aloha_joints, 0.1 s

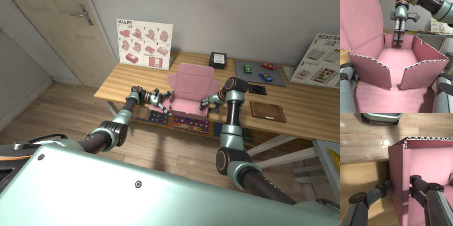R joints 29 -8 84 13 -107 -83, 566 -103 26, 5 34 -94, -2 94 34, 16, tips 0 -15 143, 12 19 146, -12 18 146. L joints 30 9 49 86 -92 -12, 565 96 23, 3 -98 -20, -100 -3 0, 126, tips 0 83 141, 12 -81 142, -12 -81 142. Torso joints 671. Base. Head 13 57. Camera 121 16 619, 52 12 -84, 22 -97 0
[0.521, 0.159, 0.852, 1.499, -1.603, -0.208, 1.00, 0.000, 0.083, 0.141, 0.012, -0.081, 0.142, -0.012, -0.081, 0.142, 0.498, -0.145, 1.459, 0.222, -1.872, -1.441, 0.13, 0.000, -0.015, 0.143, 0.012, 0.019, 0.146, -0.012, 0.018, 0.146, 0.671, 0.000, 0.000, 0.000, 0.226, 1.000]

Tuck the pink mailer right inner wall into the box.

[0.522, 0.158, 0.850, 1.498, -1.601, -0.209, 1.00, 0.000, 0.081, 0.142, 0.012, -0.079, 0.143, -0.012, -0.081, 0.142, 0.494, -0.142, 1.449, 0.226, -1.864, -1.445, 0.00, 0.000, -0.004, 0.139, 0.012, 0.011, 0.144, -0.012, 0.010, 0.143, 0.671, 0.000, 0.000, 0.000, 0.226, 1.000]
